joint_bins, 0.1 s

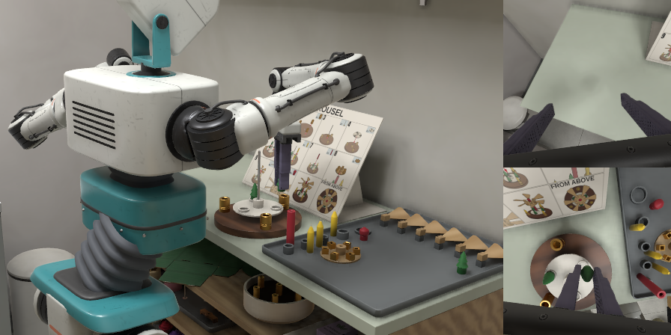R joints 108 13 -105 92 108 -80 100, 437 -13 116, 0 0 -100, -42 -91 0, 24. L joints -19 64 47 133 -114 103 -142, 371 475 159, 47 17 -87, 34 -94 0, 128. Torso joints 306. Base. Camera -683 -1168 618, 64 72 -28, 75 -66 2

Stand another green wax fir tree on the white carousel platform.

125 126 126 127 125 131 129 44 128 128 128 128 128 128 128 255 128 128 128 128
